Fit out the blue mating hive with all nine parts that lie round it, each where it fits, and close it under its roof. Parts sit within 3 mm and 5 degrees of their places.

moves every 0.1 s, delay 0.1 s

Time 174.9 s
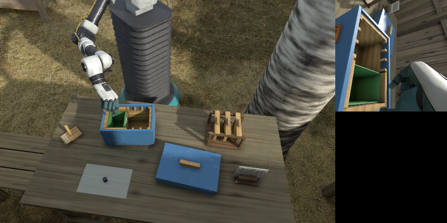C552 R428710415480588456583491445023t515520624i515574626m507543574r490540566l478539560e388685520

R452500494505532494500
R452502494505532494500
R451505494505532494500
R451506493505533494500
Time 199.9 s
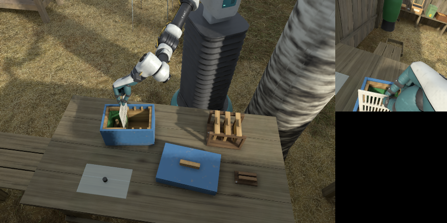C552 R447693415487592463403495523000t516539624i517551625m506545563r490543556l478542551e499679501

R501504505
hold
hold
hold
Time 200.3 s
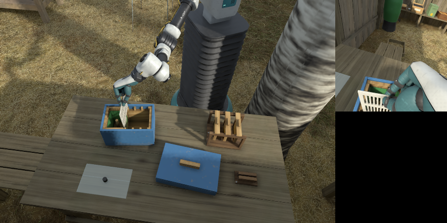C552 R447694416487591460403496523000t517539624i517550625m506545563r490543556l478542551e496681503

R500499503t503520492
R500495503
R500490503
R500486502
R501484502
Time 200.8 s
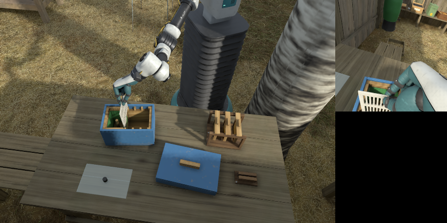C552 R447694416487591461403496523000t516539624i517551625m506545563r490543556l478542551e496680503

R501486502
hold
hold
R501498501
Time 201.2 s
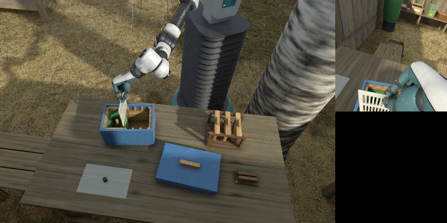C552 R447689416487591461403496523000t516539624i517551625m506545563r490543556l478542551e496679502

hold
hold
R501500501500497501500
R501503500501495502500
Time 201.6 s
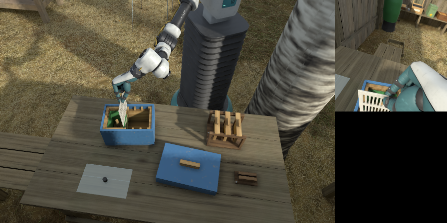C552 R447689416487591461403496523000t516539624i517551625m506545563r490543556l478542551e497679501

R500505500
R501504501
R501503502
R501502502
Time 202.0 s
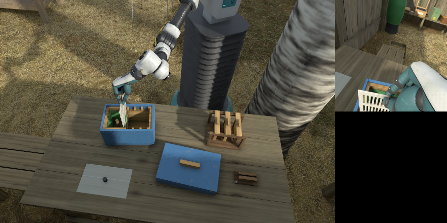C552 R447691415487591462402494518000t516539624i517551625m506545563r490543556l478542551e496680503

R501501500
R501500499
R501500500
R501501502
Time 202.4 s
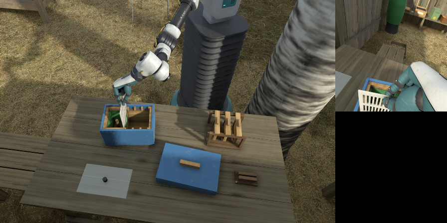C552 R447693415487591462402494518000t516539624i517551625m506545563r490543556l478542551e497680503

R500504504498500500500
R500506505497500500500
R500504505
hold
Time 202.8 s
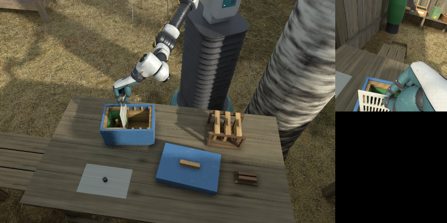C552 R447695415487591460402494519000t516539624i517551625m506545563r490543556l478542551e495682505

hold
hold
R501507502
R501518502
R501529502
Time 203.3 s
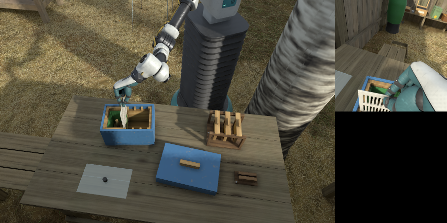C552 R447697416487590459402494519000t516539624i517551625m506545563r490543556l478542551e494682506

R501535502
R501538502
R501538502499500500500
R501532502
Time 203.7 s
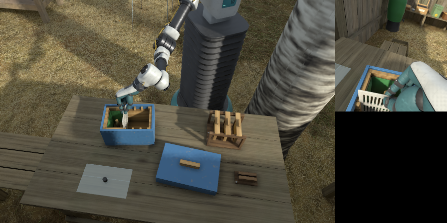C552 R447712416487590459402494519000t516539624i517551625m506545563r490543556l478542551e496687508

R501526502
R501516502
R501510502
hold
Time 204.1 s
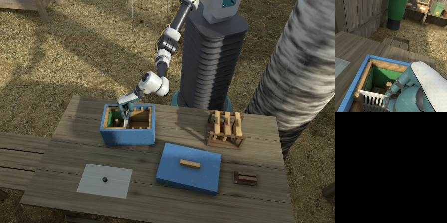C552 R447722416487590459402495519000t516539624i517551625m506545563r490543556l478542551e497690510

hold
R501498501
hold
hold
R501497502t503510497i502490496
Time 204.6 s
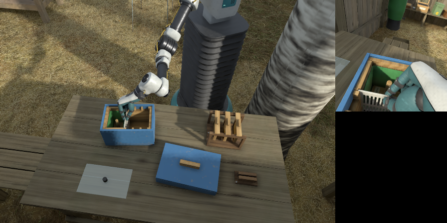C552 R447723416487590459402495519000t516539624i517551625m506545563r490543556l478542551e498691510

Rt500499500i500499500
Rt500498500i500502500
Rt500496500i499504500
Rt500493500i498513501m500499503r500499502l500499501
Ri498515500m500499507r501497503l501497503
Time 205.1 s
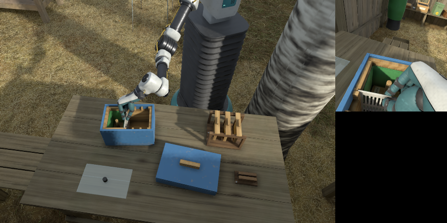C552 R447723416487590459402495519000t515535624i517552626m506545563r490543556l478542551e498691510

Rt500499500i498514499m500498507r500498506l501498505
Ri499504498m500500506r500499504
Rt500502500i500498499m500500505r500500503
R500496501t500492500i500504500m500500502r500500502l500500502
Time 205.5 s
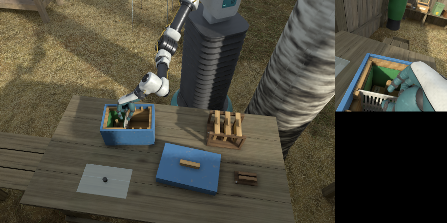C552 R447723416487590459402495519007t515533624i515565626m506543571r490540561l479539556e498691510

R501492502m500500502r500500502
R503486502r500500502l500500502
R508478503r500500502
R517472503m500500501r500500502l501500502
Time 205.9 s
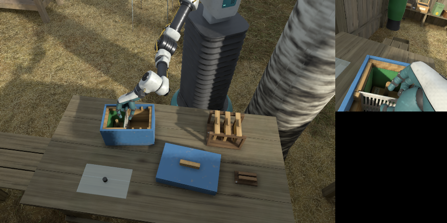C552 R448720416487590459402495519017t515525624i515569626m506543574r490540564l478539558e497690510

R527467503r500500502
R539469502500500499500
R548474502
R554481501500501499500
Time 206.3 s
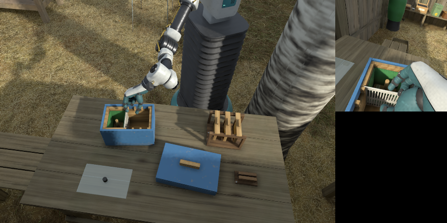C552 R459708416488590458402495519017t515524624i515569626m506543574r490540566l479539559e498691509

R558487501500501499500
R559491500
R559494500500500499500
R559496500500500498500
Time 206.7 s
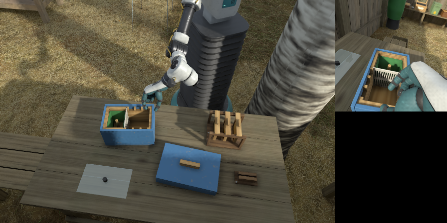C552 R481704416488590459402496520017t515524624i515569626m506543574r490540566l479539559e511695505

R560498500
R560499500
R560500500500501499500
R559502500
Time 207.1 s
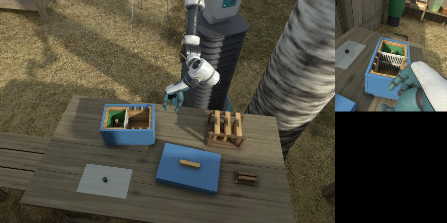C552 R505704415490590459402498520017t515524624i515569626m506543574r490540566l479539559e529697502

R559503500
R558504500499500499500
R559505500
R559506500499500498500
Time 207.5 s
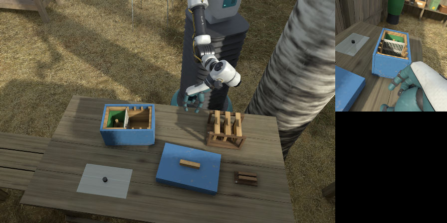C552 R528706415490590458402499521017t515524624i515569626m506543574r490540566l479539559e547696502

R558508500
R554509499
R547511499500500499500
R535509500
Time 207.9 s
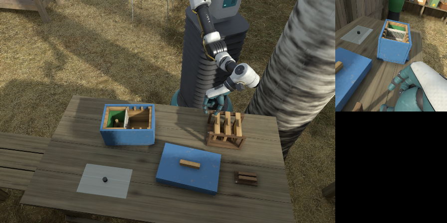C552 R549710414491590458402500521017t515524624i515569626m506543574r490540566l479539559e563693503

R523508501500500499500
R513504501
hold
R502499501
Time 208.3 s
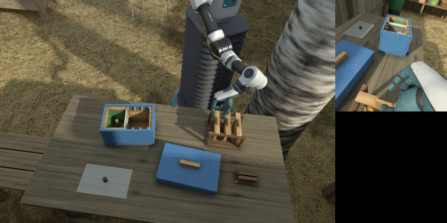C552 R558713413492590458402501521017t515524624i515569626m506543574r490540566l479539559e569690503

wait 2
R500506500t500504500i500495500
R499513500500501500500
R499518500t500504500i500494500
R499516499t500504500i500494500
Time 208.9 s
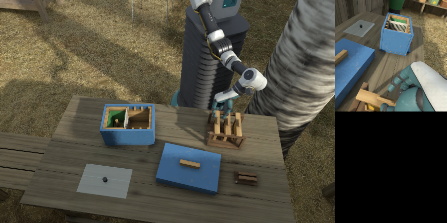C552 R558716413492591458402501521013t515527624i515566626m506543574r490540566l479539559e568690503

R500513500i500494500
R500508500t500503500i501494500
R501503501t500503500i501494500
Rt500504500i501494500
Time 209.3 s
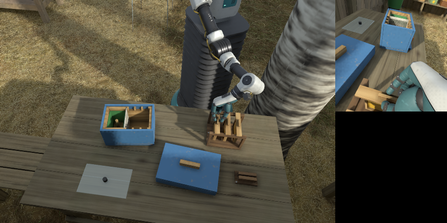C552 R557722412492591458402501522006t516531624i516559626m506543574r490540566l479539559e568690504

Rt499504500i500494499
Rt499504500i500495499
Rt500501500
Rt500506498i501492497m500500499r500500499l500500499
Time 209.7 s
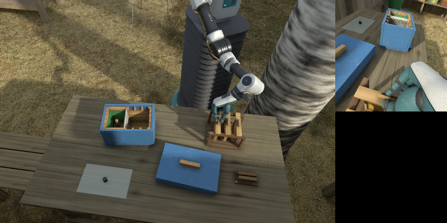C552 R558722412492591458402501522000t515533625i516554626m506543574r490540566l479539559e568690503

Rt501511496i502487495m500500497r500500497l500500497
R500496501t501513495i502486494l501500497
R500492502m500500497r500500497
R500484502m500500497r500500497l501501498
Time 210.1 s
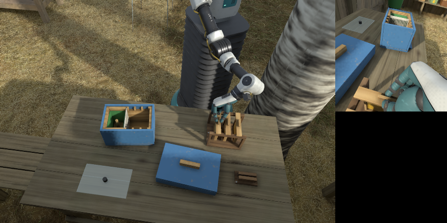C552 R558722412492591458402501522001t515533624i516553626m506543572r490540564l479539557e568690503

R501475502m500500497l500500498
R501465501m500500497r500500497l500500498
R501459501m500500497r500500497l500500498
R500454501
